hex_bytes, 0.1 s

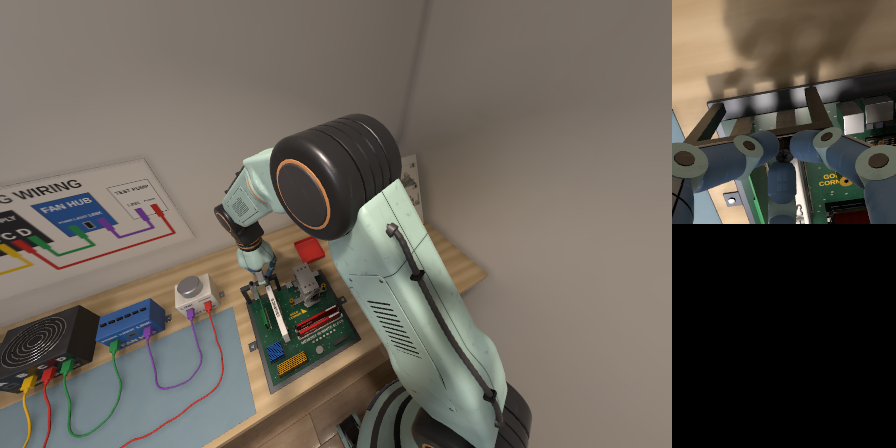R -216 585 370, 0 100 0, 98 0 -21, 10, tips 0 -12 146, 11 7 146, -13 6 146. Base. Camera 697, 0 70 71, 100 0 0

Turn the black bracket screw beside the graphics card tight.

80080080080080354DDCA8007DD80181B80E8017E8814802800800800
